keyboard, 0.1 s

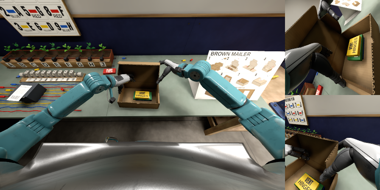R 80 397 403, -68 73 2, -10 -13 99, 96, tips 14 -11 123, 21 106 124, 4 106 125. L -98 466 367, 4 95 30, -72 23 -65, 96, tips 15 12 123, 21 -106 124, 4 -107 126. Base. Head 0 57. Camera 565, 0 84 54, 100 0 0

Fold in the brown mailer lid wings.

R> d2 s1 q1 l2 L> x8
